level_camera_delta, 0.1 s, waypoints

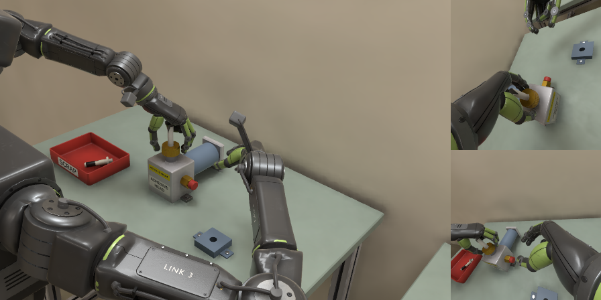R 28 578 920, -62 57 53, 65 0 76, 32, tips 15 23 124, 23 70 125, 7 70 125, -10 40 66, -21 39 60. L -106 625 1049, -1 100 2, -100 -1 -6, 51, tips 15 -14 124, 23 -80 125, 7 -80 125, -10 -41 66, -22 -39 58. Base. Camera 755, 2 51 86, 100 -5 0

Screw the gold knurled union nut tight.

R500500500500500500499t500499500i500500500m500500500r500500499l500500500 L500500500500442500499t500500500i500500500m499499500r500500501l500500502 B500500500
